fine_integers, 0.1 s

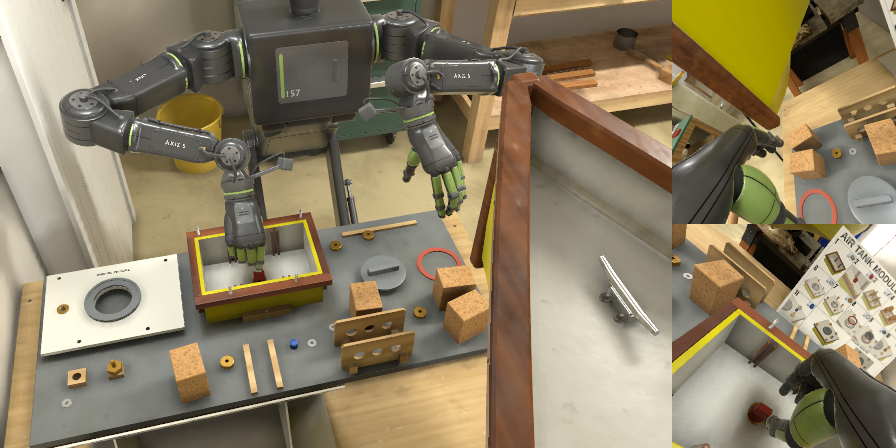R 447 -195 96, 1 0 -100, 100 1 1, 15, tips 15 26 124, 15 68 125, 7 43 72, -10 41 65, -22 40 58. L 495 137 253, 1 0 -100, -95 -32 -1, 96, tips 15 12 123, 21 -106 124, 4 -106 125, -13 -107 122, -28 -104 102. Base. Camera 1369 -256 1095, -69 17 -70, 23 97 1
44706,-19478,9611,22052,22338,101,1471,1514,2574,12447,1494,6760,12547,667,4330,7194,-988,4074,6550,-2182,3951,5792,49464,13677,25270,-25528,18227,-165,9600,1507,1198,12309,2109,-10565,12424,399,-10618,12530,-1253,-10690,12154,-2813,-10437,10222,0,0,0

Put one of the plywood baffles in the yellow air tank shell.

44727,-19452,11800,22060,22359,68,1474,1524,2582,12448,1479,6715,12542,567,4330,7394,-990,4080,6584,-2082,3951,5892,49483,13675,25248,-25525,18225,-157,9600,1507,1198,12309,2109,-10564,12424,399,-10618,12530,-1253,-10690,12154,-2813,-10437,10222,-5,0,-1
